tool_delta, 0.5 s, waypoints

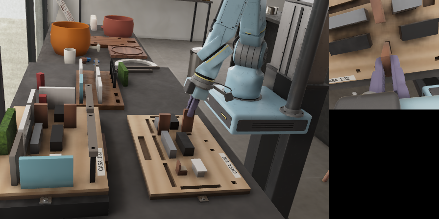R 121 412 955, -24 97 -5, -22 0 98, 10. Base. Camera 508, 4 40 92, 99 -11 0

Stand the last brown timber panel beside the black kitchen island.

R498502504500500500497 B500500500
